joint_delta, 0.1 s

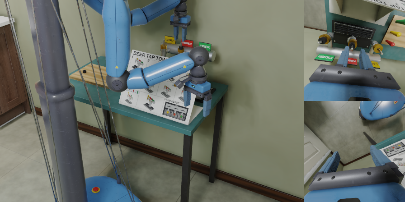R joints 42 -10 125 0 -113 -42, 290 -401 241, 1 -1 -100, 0 100 -1, 94. L joints -17 40 71 -1 -109 37, 633 53 329, 3 1 -100, -35 94 0, 33. Torso joints 825. Base. Camera -616 -1202 969, 55 66 -50, 76 -64 -1

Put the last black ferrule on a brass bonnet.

R499499501500500501500 L519460590490470476500 B500500500
